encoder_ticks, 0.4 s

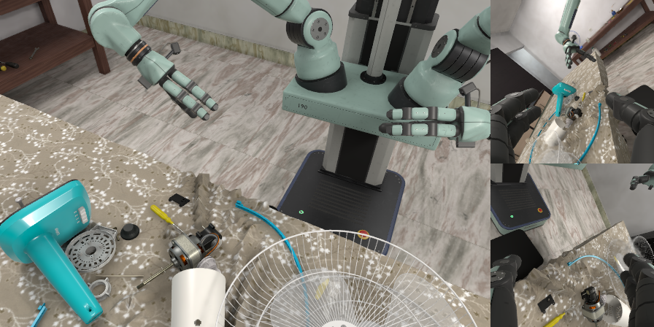R joints 37 33 22 77 -22 105 -112, 573 -333 229, -10 72 -69, 52 63 58, 152, tips 0 -92 177, 15 90 178, -15 90 178. L joints 12 17 -7 125 49 84 -122, 522 119 296, 28 -95 -13, -74 -12 -66, 103, tips 0 64 177, 15 -62 178, -15 -62 178. Torso joints 416. Camera 1224 128 777, -65 -33 -68, -45 90 -1
2470,2419,2297,2919,1800,3240,776,152,0,-92,177,15,90,178,-15,90,178,2184,2243,1967,3468,2610,3008,663,103,0,64,177,15,-62,178,-15,-62,178,416

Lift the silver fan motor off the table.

2387,2466,2311,2847,1677,3247,706,152,0,-92,177,15,90,178,-15,90,178,2178,2253,1977,3454,2611,2997,627,104,0,64,176,15,-62,178,-15,-62,178,416
